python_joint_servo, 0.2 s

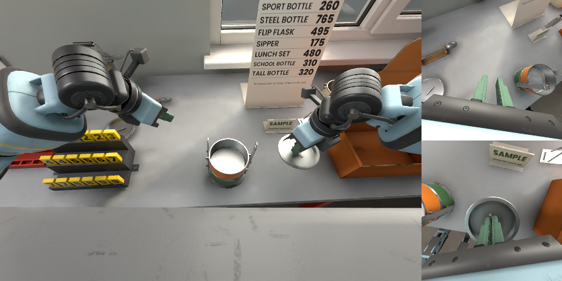R joints 96 58 -81 126 -103 88 41, 408 -241 111, 7 3 -100, 44 -90 0, 4. L joints 78 41 -52 128 -121 89 32, 469 120 184, 41 -33 -85, -63 -78 0, 20. Torso joints 437. Base. Camera 166 0 535, 54 0 -84, 0 -100 0
right.servo_j([1.680, 1.014, -1.411, 2.200, -1.797, 1.532, 0.713])
right.gripper.move(0.004)
left.servo_j([1.369, 0.718, -0.910, 2.233, -2.120, 1.549, 0.560])
left.gripper.move(0.020)
torso.move(0.437)
base.move(0.000, 0.000, 0.000)

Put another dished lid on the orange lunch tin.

right.servo_j([1.739, 0.999, -1.365, 2.208, -1.705, 1.582, 0.574])
right.gripper.move(0.000)
